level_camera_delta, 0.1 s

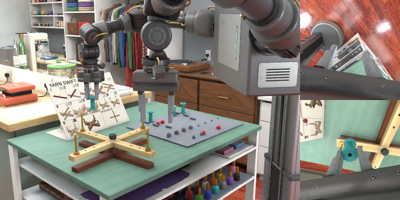R -266 375 1583, 1 100 0, 96 -1 -28, 32. L 13 265 885, 0 100 0, -99 0 16, 60. Base. Camera 600, 0 24 97, 100 1 0

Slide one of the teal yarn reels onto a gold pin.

R463500476500500501468 L500500500500500500500 B500500500
